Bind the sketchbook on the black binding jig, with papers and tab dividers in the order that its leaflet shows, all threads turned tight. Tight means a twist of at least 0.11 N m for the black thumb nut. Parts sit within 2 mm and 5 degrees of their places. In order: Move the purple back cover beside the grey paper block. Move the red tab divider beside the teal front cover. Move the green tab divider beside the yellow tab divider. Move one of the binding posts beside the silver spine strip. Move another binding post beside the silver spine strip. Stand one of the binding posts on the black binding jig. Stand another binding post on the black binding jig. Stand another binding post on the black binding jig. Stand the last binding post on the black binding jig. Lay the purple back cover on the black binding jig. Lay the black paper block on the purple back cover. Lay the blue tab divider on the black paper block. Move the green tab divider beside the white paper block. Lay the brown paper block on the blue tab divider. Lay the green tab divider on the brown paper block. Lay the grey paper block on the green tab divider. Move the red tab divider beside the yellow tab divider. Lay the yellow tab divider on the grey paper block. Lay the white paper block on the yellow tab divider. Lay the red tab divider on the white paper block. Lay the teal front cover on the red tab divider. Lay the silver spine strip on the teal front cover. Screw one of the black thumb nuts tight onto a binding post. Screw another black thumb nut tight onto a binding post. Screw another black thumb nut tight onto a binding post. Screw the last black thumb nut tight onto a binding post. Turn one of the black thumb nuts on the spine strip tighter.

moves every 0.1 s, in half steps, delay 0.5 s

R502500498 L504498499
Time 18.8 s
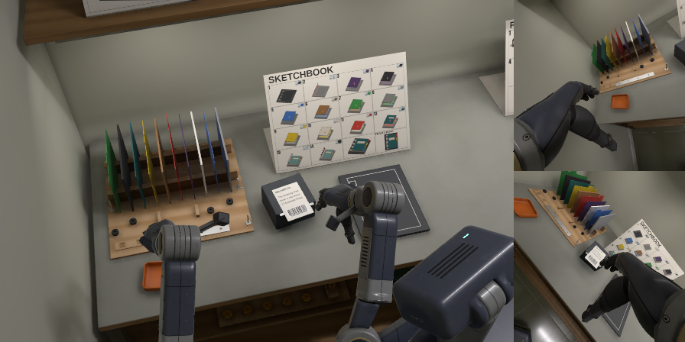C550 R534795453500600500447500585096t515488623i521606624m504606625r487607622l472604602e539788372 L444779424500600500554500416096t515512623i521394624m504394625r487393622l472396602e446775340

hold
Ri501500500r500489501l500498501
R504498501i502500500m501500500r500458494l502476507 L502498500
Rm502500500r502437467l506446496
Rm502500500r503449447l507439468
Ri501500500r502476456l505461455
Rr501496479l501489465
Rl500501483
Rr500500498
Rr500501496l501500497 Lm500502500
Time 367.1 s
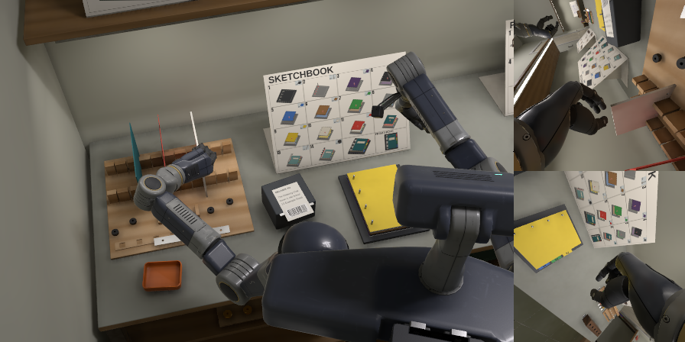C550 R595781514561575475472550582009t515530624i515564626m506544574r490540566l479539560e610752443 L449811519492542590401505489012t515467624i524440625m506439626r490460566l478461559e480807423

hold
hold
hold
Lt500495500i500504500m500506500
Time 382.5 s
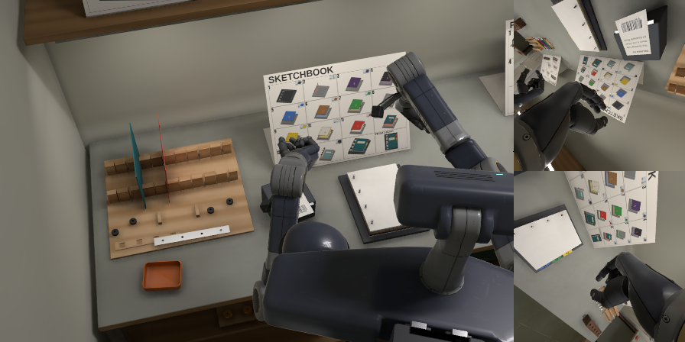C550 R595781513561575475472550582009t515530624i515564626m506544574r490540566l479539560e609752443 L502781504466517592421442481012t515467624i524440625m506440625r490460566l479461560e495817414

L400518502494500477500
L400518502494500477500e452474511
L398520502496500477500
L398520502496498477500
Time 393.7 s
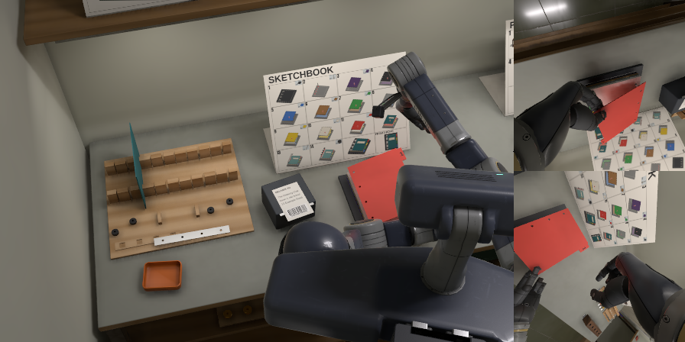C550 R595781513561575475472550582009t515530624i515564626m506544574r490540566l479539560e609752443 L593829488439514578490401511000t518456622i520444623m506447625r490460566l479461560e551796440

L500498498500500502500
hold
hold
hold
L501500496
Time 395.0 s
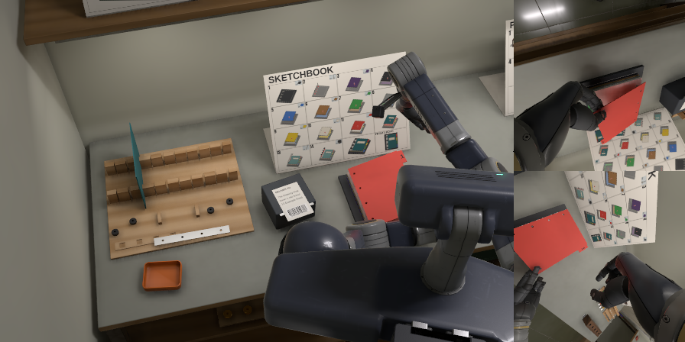C550 R595781513561575475472550582009t515530624i515564626m506544574r490540566l479539560e609752443 L594830488438514578491401511000t518456622i520444623m506447625r490460566l479461560e552796439

L500508498
hold
hold
L498498498
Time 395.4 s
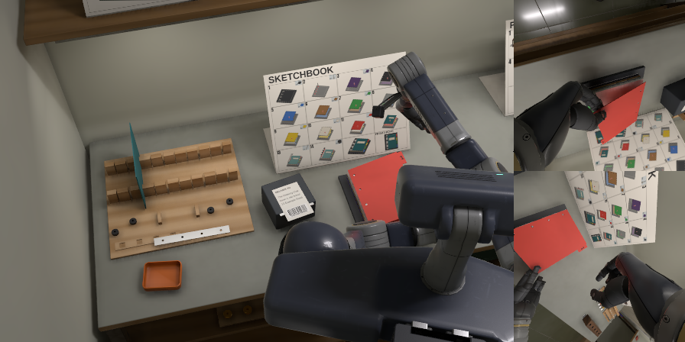C550 R595781513561575475472550582009t515530624i515564626m506544574r490540566l479539560e609752443 L594832488438514577491401511000t518456622i520444623m506447625r490460566l479461560e552796439

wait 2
L498502498500500498500
L498506498
L498504498500500498500
hold
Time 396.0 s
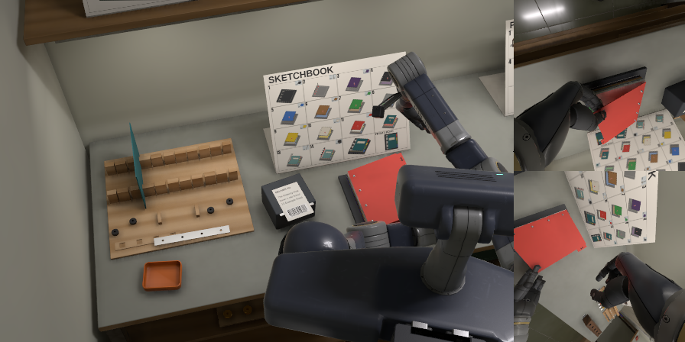C550 R595781513561575475472550582009t515530624i515564626m506544574r490540566l479539560e609752443 L594833488439514578491401511000t518456622i520444623m506447625r490460566l479461560e552796439

hold
Lt502479489i500511495m499501499
Lt500492497i500504499m499500500
Lt500501500i500499500m500499500
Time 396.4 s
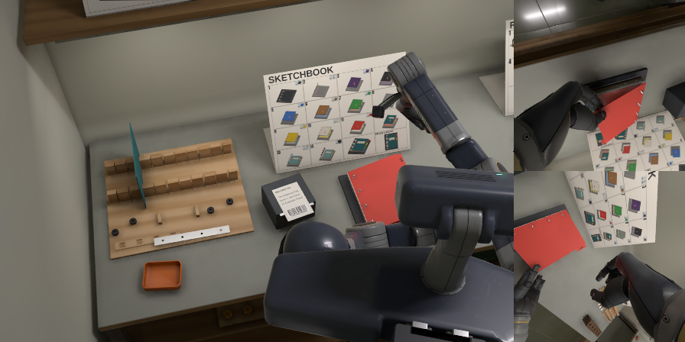C550 R595781513561575475472550582009t515530624i515564626m506544574r490540566l479539560e609752443 L594834488439515578490401511000t518456622i520444623m506447625r490460566l479461560e551797438

L500498500t500503500i499499500m501499500
L502498511500504500500t500503500i499498500m501498500
L511498522500508500500
L527500521500514500500i500499500
L544496513500520500500t499504501i501499501m500497500
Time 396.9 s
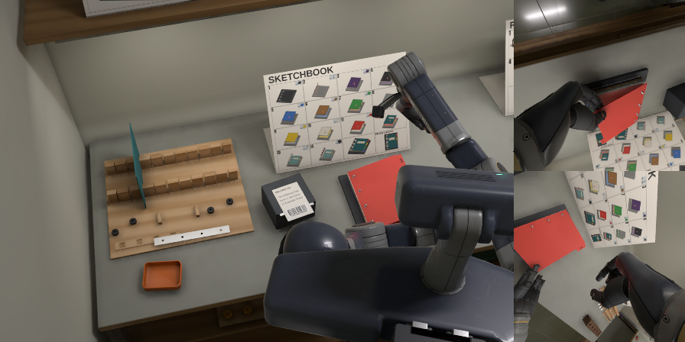C550 R595781513561575475472550582009t515530624i515564626m506544574r490540566l479539560e609752443 L594834488439515578490401511000t518456623i521443623m506446625r490460566l479461560e551797438

L541474507500520500500t498506501i502499501m500497500
L527452498500514498500i502499501m500497500
L501434494i502501501
L475426494501500496500t499502501e472496526
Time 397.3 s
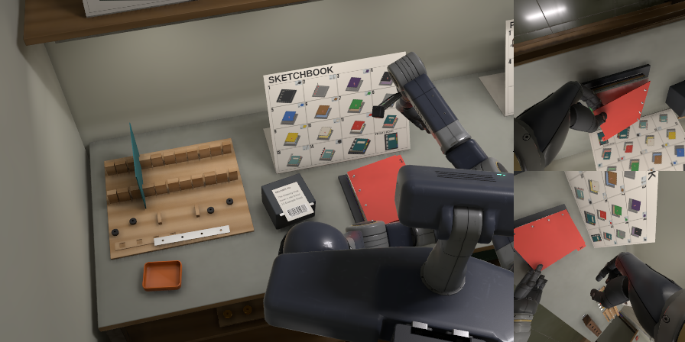C550 R595781513561575475472550582009t515530624i515564626m506544574r490540566l479539560e609752443 L596834491442515580490401512002t518459623i520441623m507444625r490460566l479461560e553795439

L441440503502498490500i501501500e441512529
L413460513504496485500i501500500
L400472519505494483500
L400474521504494485500
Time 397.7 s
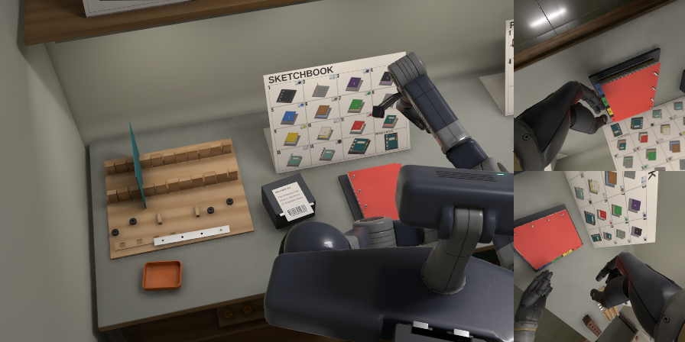C550 R595781513561575475472550582009t515530624i515564626m506544574r490540566l479539560e609752443 L604827492452516586491401513010t516465624i522440624m507441625r490460566l479461560e554792441

L400474521504494485500
L402474519504494485500i500499500
L402476519504494485500
L402476521504494485500
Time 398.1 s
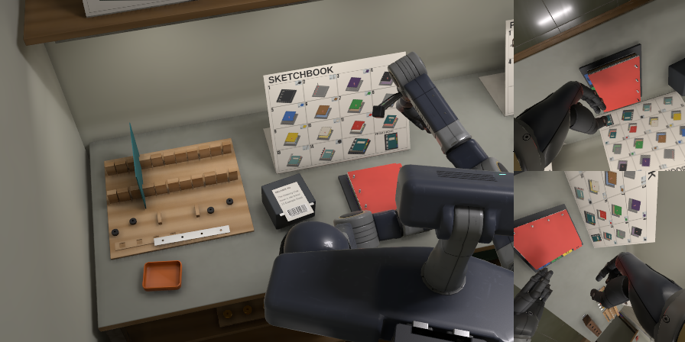C550 R595781513561575475472550582009t515530624i515564626m506544574r490540566l479539560e609752443 L589815494453519586482402511011t515466625i524441625m507440625r490460566l479461560e537798445

L402476521505496483500
L402474519505496483500
L402474519504494485500
L402474519504494485500
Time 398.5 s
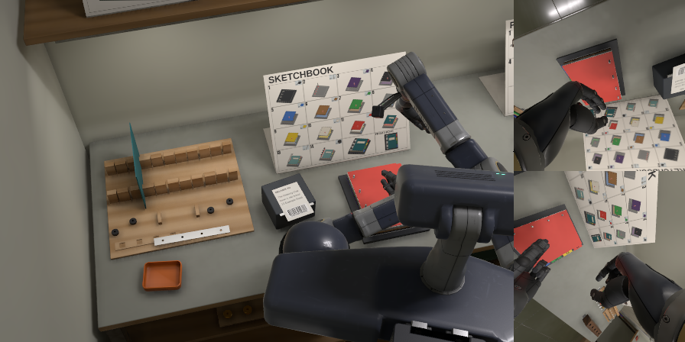C550 R595781513561575475472550582009t515530624i515564626m506544574r490540566l479539560e609752443 L567810499452523585469405508011t515466625i524440625m507440625r490460566l479461560e519805443

L402476517505496483500
L402478517505494483500
L400480515505494483500
L399482510505494481500
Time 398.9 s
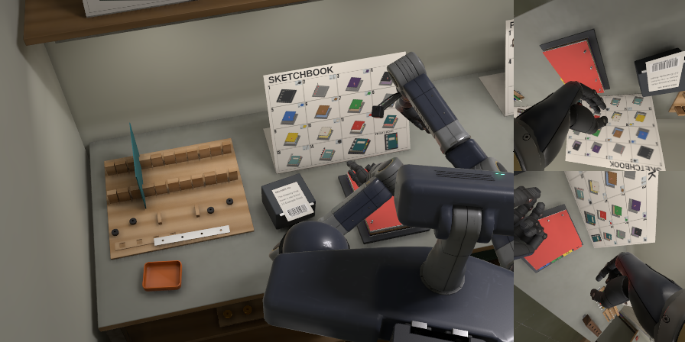C550 R595781513561575475472550582009t515530624i515564626m506544574r490540566l479539560e609752443 L545805504453526584456410504011t515466625i524440625m507440625r490460566l479461560e505809435

L400484506507494481500
L398488502505494481500
L397492496505494479500
L398494494506494477500
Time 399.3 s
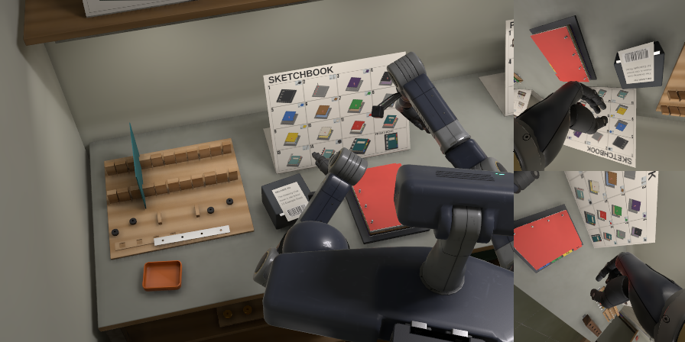C550 R595781513561575475472550582009t515530624i515564626m506544574r490540566l479539560e609752443 L523800508453530583444417499011t515466625i524439625m507440625r490460566l479461560e497812427

L398496492506494477500
L398498490505494479500
L398498490505494479500
L398498490506494477500
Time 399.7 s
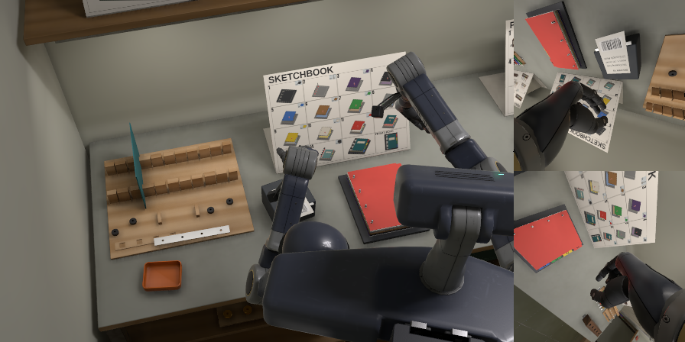C550 R595781513561575475472550582009t515530624i515564626m506544574r490540566l479539560e609752443 L500797510455534582432427493011t515466625i524439625m507440625r490460566l479461560e492814420

L396498490506494477500
L396498490506494477500
L396498490506494477500
L399498488506494477500e457476501
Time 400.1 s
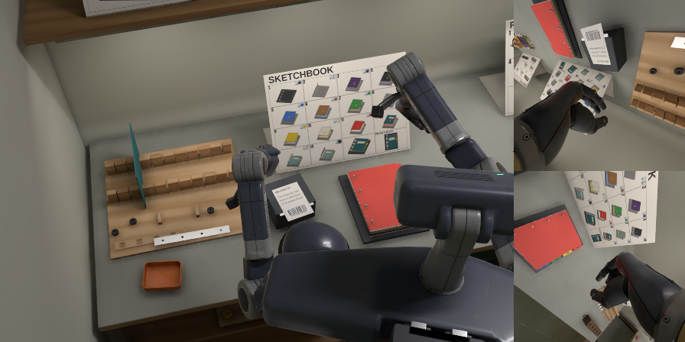C550 R595781513561575475472550582009t515530624i515564626m506544574r490540566l479539560e609752443 L478797509458539582421440487011t515466625i524439625m507440625r490460566l479461560e488814415

L399498488506494477500
L396498490505492479500
L398498490507494479500
L399500488508494477500
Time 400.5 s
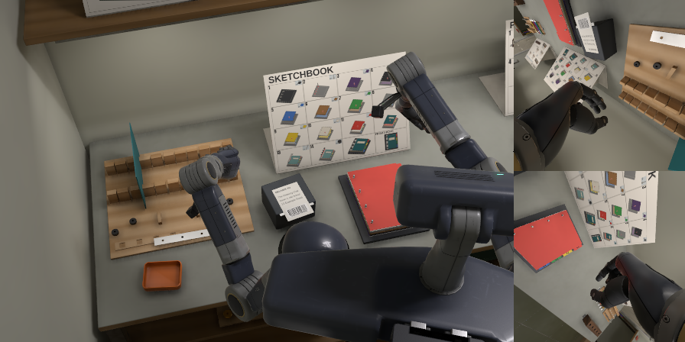C550 R595781514561575475472550582009t515530624i515564626m506544574r490540566l479539560e609752443 L454798507462543582412457482011t515466625i524439625m507440625r490460566l479461560e481810416

L399500488506494477500
L404502493503494478500
L426514508503494484500
L455526525501496492500
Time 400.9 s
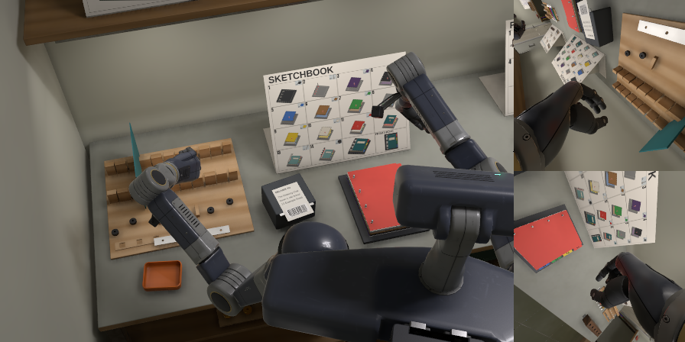C550 R595781513561575475472550582009t515530624i515564626m506544574r490540566l479539560e610752443 L432798506466546582406474476011t515466625i524439625m507440625r490460566l479461560e470803417

L479528531500498498500
L494522525
L500512512
hold
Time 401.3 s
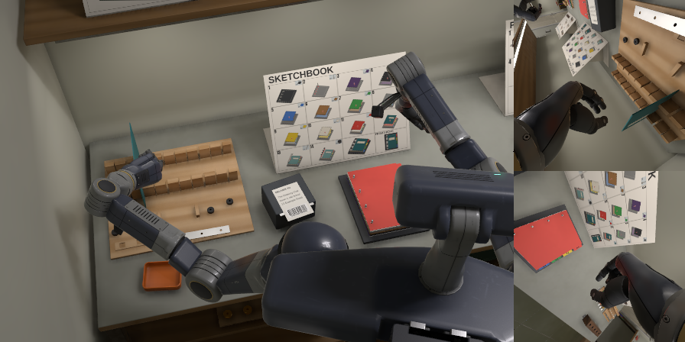C550 R595781513561575475472550582009t515530624i515564626m506544574r490540566l479539560e610752443 L410799505471548583405492472011t515466625i524439625m507440625r490460566l479461560e459790421

hold
hold
hold
hold
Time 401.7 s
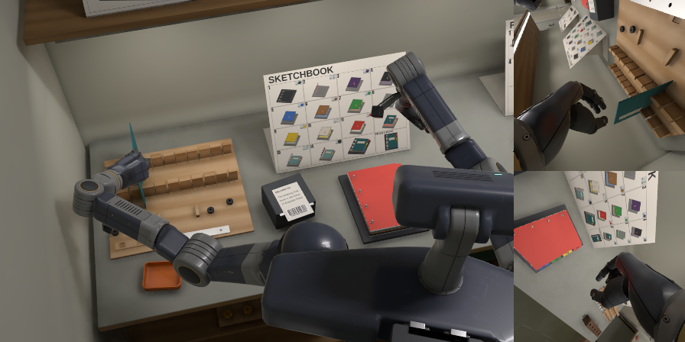C550 R595781514561575475472550582009t515530624i515564626m506544574r490540566l479539560e610752443 L405804511472548583405494471011t515466625i524439625m507440625r490460566l479461560e457784424

hold
L505496497
hold
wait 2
L505506497
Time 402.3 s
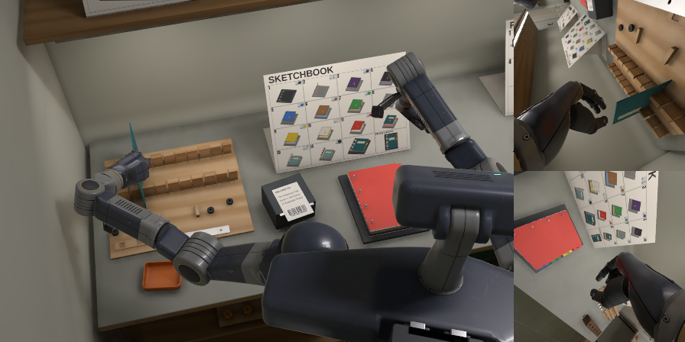C550 R595781514561575475472550582009t515530624i515564626m506544574r490540566l479539560e610752443 L405805511471548583405494470011t515466625i524439625m507440625r490460566l479461560e458784424

L505518497500500498500
L505528497
L505534497
L505538497
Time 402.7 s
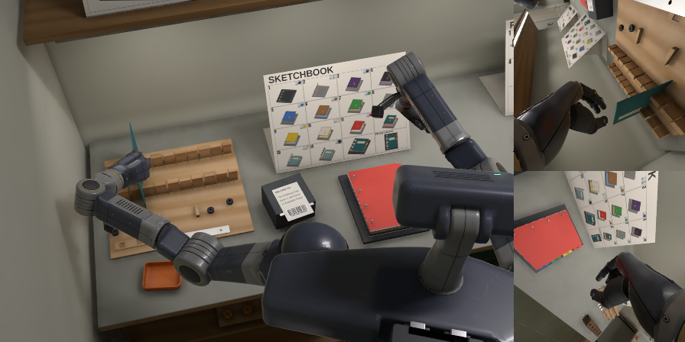C550 R595781514561575475472550582009t515530624i515564626m506544574r490540566l479539560e610752443 L405804511471548583405494470011t515466625i524439625m507440625r490460566l479461560e458785424

L503536496
L502528498
L502520498
L503510496
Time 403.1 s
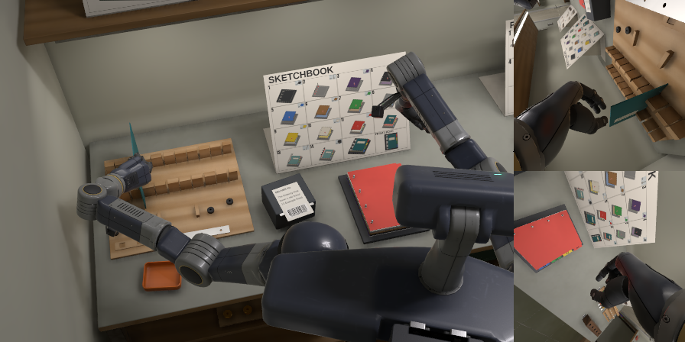C550 R595781514561575475472550582009t515530624i515564626m506544574r490540566l479539560e610752443 L406810511472548583405495471011t515466625i524439625m507440625r490460566l479461560e459786424

L503502496500502500500
hold
hold
Lt501489498i497506500m498508499
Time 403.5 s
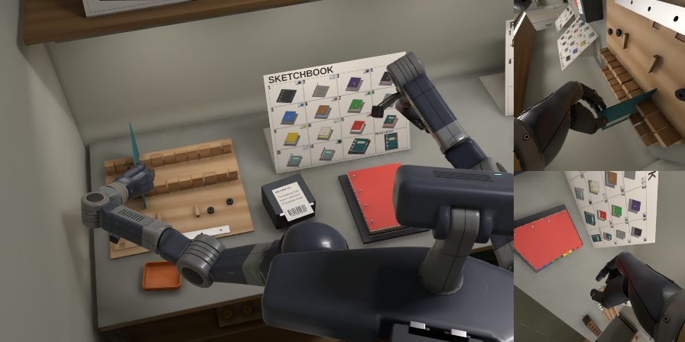C550 R595781514561575475472550582009t515530624i515564626m506544574r490540566l479539560e610752443 L406818511472548583405495470011t515466625i524439625m507440625r490460566l479461560e459787424

Lt503483495i497512495
Li497513495
Lt502485495i499512495m499504498
Lt503479491i499512494m499506496
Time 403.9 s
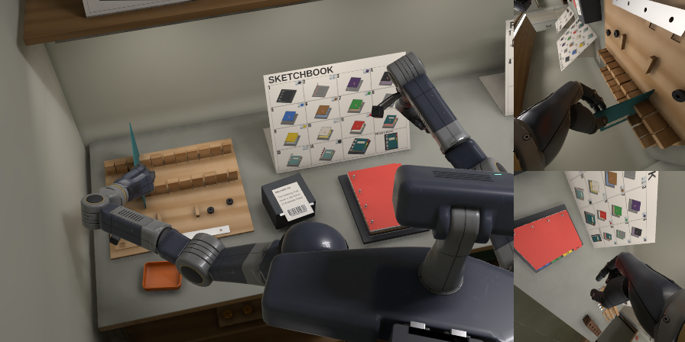C550 R595781514561575475472550582009t515530624i515564626m506544574r490540566l479539560e610752443 L406818511473548583404495471011t515466625i524439625m507440625r490460566l479461560e459786424

Lm500508495
Lm501510494
Lm501512493
Lm501511494
hold
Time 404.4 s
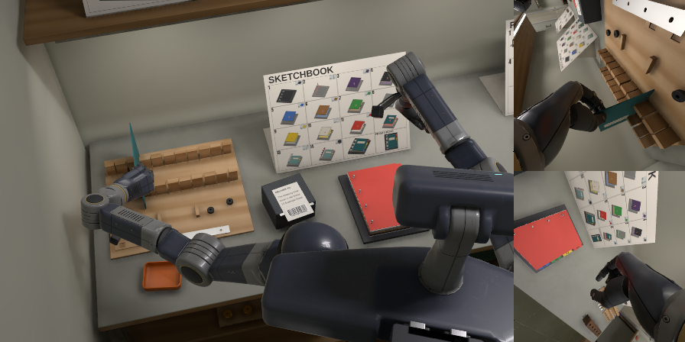C550 R595781514561575475472550582009t515530624i515564626m506544574r490540566l479539560e610752443 L406818511473548583404495471000t516459624i521446624m504445625r490460566l479461560e459786424

hold
L503482496
L503464496
L503440496
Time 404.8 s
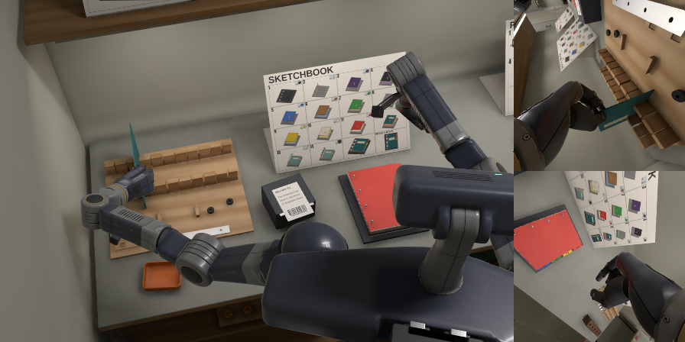C550 R595781514561575475472550582009t515530624i515564626m506544574r490540566l479539560e610752443 L406818511473549583404495471000t516458623i521446623m502446624r490460566l479461560e459786424

L505422497
L517414495501500504500
L535422493501500508500e509522491
L564458492498500514500
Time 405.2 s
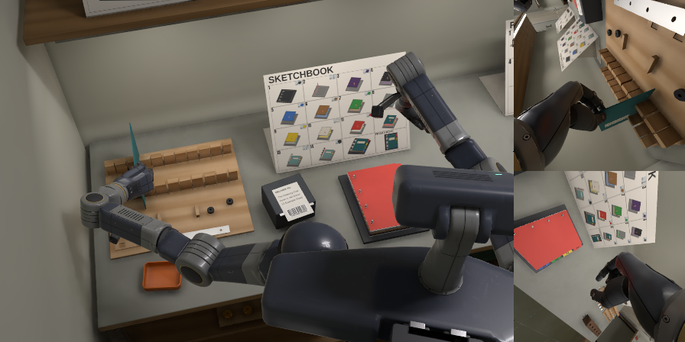C550 R595781514561575475472550582009t515530624i515564626m506544574r490540566l479539560e610752443 L406815511473549583404495471000t516458623i521446623m504446624r490460566l479461560e459786424

L589490490497500518500
L605506488497502522500
L609508487496502524500
L609508487496502524500
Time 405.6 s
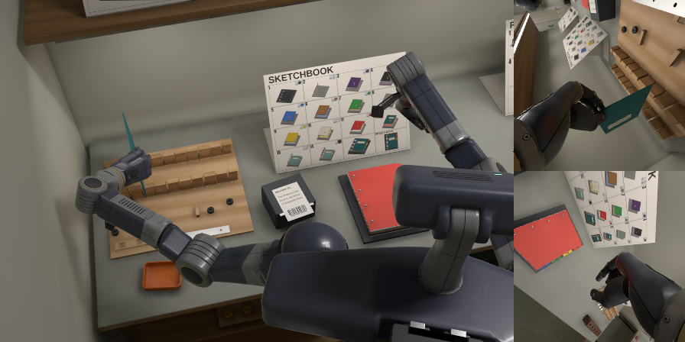C550 R595781514561575475472550582009t515530624i515564626m506544574r490540566l479539560e610752443 L409798510471548583405491471000t517458623i522446623m504447624r490460566l479461560e460788423

L609508487496502524500
L609508487496502524500
L609508487496502524500
L609508487496502526500
